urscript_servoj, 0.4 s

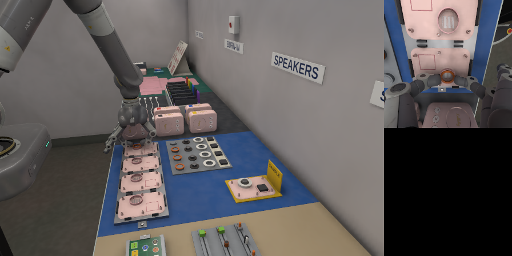R joints -29 33 12 119 -21 35 -133, 416 297 823, -1 0 -100, -99 10 1, 26, tips 0 -27 158, 30 114 166, 0 22 160, -30 118 163. Torso joints 731. Base. Camera 419 -644 1307, 22 89 -41, 97 -25 -2
servoj([-0.5140, 0.5688, 0.2073, 2.0720, -0.3707, 0.6109, -2.3204])
rq_move(212)
set_thumb([0.000, -0.027, 0.158])
set_index([0.030, 0.114, 0.166])
set_middle([0.000, 0.022, 0.160])
set_ring([-0.030, 0.118, 0.163])
set_torso([0.731])
set_base([0.000, 0.000, 0.0000])

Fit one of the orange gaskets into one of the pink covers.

servoj([-0.5135, 0.5697, 0.2071, 2.0718, -0.3707, 0.6094, -2.3204])
rq_move(204)
set_thumb([0.000, -0.030, 0.158])
set_index([0.030, 0.113, 0.166])
set_middle([0.000, 0.025, 0.160])
